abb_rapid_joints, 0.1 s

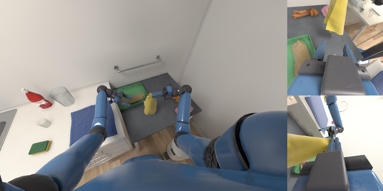R joints 21 14 102 90 -108 -155, 494 -151 1113, 8 99 -13, 1 13 99, 3. L joints -1 30 69 62 -109 -90, 554 21 991, -27 -82 -50, -95 31 0, 58. Torso joints 717. Base. Head -10 52. Camera 104 -13 1635, 60 -11 -79, -17 -98 0
T_ROB_R: MoveAbsJ [21.4,14.0,102.0,90.3,-108.4,-155.3], vmax, fine, tool0;
T_ROB_R: g_MoveTo 2.7;
T_ROB_L: MoveAbsJ [-1.2,30.2,69.5,61.6,-109.3,-90.0], vmax, fine, tool0;
T_ROB_L: g_MoveTo 58.3;
Set_torso [716.6];
Set_base [0.0,0.0,0.0];
Set_head [-10.1,52.1];

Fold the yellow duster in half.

T_ROB_R: MoveAbsJ [21.4,14.1,101.9,90.3,-108.4,-155.3], vmax, fine, tool0;
T_ROB_R: g_MoveTo 4.0;
T_ROB_L: MoveAbsJ [-2.0,31.4,68.4,60.4,-109.9,-91.2], vmax, fine, tool0;
T_ROB_L: g_MoveTo 46.3;
Set_base [-0.2,-0.1,0.0];
